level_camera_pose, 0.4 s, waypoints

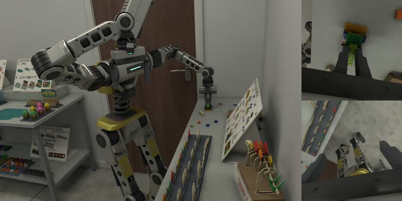R -91 233 847, 0 100 0, -90 0 -44, 110. L 324 608 1515, 0 100 0, 96 0 -28, 15. Base. Camera 651, -3 34 94, 100 10 0
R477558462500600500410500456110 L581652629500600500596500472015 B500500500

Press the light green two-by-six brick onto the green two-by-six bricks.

L581651629500600500596500473000
